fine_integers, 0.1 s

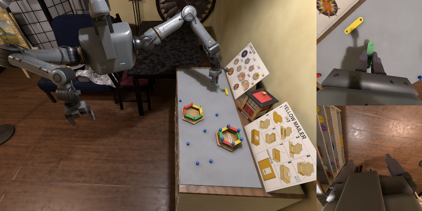R 463 -223 277, 0 0 -100, 0 -100 0, 94. L 242 737 97, 19 9 -98, 40 -92 -1, 17. Base. Camera 1121 44 1011, -65 16 -75, 28 96 -4
46309,-22270,27744,31402,-12,-6,9400,24169,73685,9672,-30107,-6221,-3198,1675,0,0,0

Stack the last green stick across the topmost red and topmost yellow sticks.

46319,-22261,27765,31410,-10,0,9400,27165,69256,10123,-29913,-7234,-3140,0,8,7,-3
